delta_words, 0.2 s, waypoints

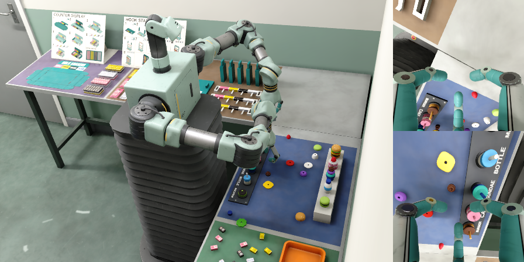R 147 1192 1276, 0 100 0, -69 0 73, 46, tips 0 -31 133, 27 16 133, -27 16 133. L 212 1196 1561, 0 100 0, 79 0 61, 46, tips 0 31 133, 27 -15 132, -27 -15 133. Base. Camera 1262, -7 62 78, 99 11 0

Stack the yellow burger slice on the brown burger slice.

R right 1 down 6 near 57 ccw 18t500499500i500500500m501500500 L away 2 tipaway 0 close 1t500501499i500500500m500500500 B500500500
